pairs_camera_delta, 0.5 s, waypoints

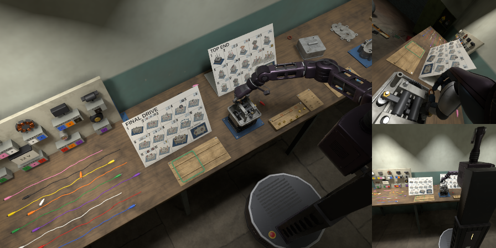R 277 -113 1425, 2 48 88, -96 26 -12, 4, tips 15 27 90, 16 49 92, 6 37 54, -9 35 49, -18 34 44. Base. Camera 1407, -5 -48 -88

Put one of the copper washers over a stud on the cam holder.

position x=-2 y=+3 z=+5 rotation rx=-1.4 ry=+0.1 rz=-0.5 grip=-4 thumb thumb_x=+1 thumb_y=+5 thumb_z=-2 index index_x=+0 index_y=-5 index_z=-3 middle middle_x=+0 middle_y=+0 middle_z=+0 ring ring_x=+0 ring_y=+0 ring_z=+0 little little_x=+0 little_y=+0 little_z=+0 | base forward=+0 left=+0 turn_left=+0.0
